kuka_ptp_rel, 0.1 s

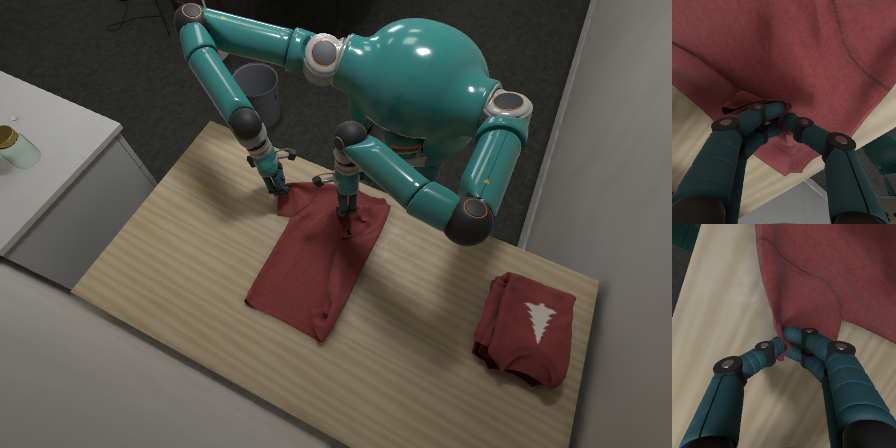R joints 95 103 -67 138 105 -64 29, 366 -234 32, 0 28 -96, 89 45 13, 0, tips 0 -6 143, 12 7 145, -12 8 146. L joints 126 32 -76 118 -92 94 -27, 368 -48 61, 19 4 -98, -77 -62 -17, 0, tips 0 6 143, 12 -8 145, -12 -7 145. Torso joints 336. Base. Camera 823 135 950, -41 -18 -90, -43 90 1

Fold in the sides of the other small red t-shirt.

R: PTP_REL {A1 -0.02, A2 0.03, A3 -0.01, A4 0.00, A5 0.02, A6 0.03, A7 -0.05}
L: PTP_REL {A1 -0.32, A2 -0.35, A3 -0.37, A4 -0.42, A5 -0.34, A6 -0.21, A7 -1.20}
